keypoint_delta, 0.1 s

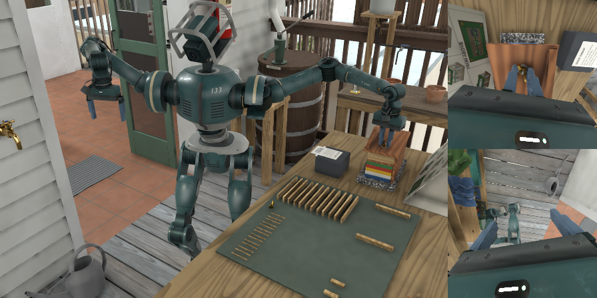R -448 594 1378, 0 100 0, -97 0 23, 110. L 612 742 1397, 0 100 0, -72 -1 70, 19. Base. Camera 920, -1 47 88, 100 3 0

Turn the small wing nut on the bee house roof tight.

L500500500467500496533500504 B500500500
